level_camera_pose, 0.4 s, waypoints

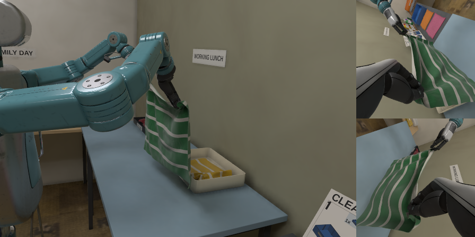R 3 171 883, 49 87 7, -15 0 99, 0, tips 13 44 125, 21 48 125, 4 54 125. L -139 150 1223, 39 87 29, -59 0 81, 0, tips 15 -39 125, 21 -45 124, 3 -49 125. Base. Camera 551, 1 24 97, 100 -5 0
R501543471549587507485500599000t500500500i500500500m500500500 L465538556539587529441500581000t500500500i500500500m500500500 B500500500

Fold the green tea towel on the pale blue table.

R511546471551586508485500599000t505528487i498482491m501491496 L475541556541586530441500580000t504472488i497515492m501509495
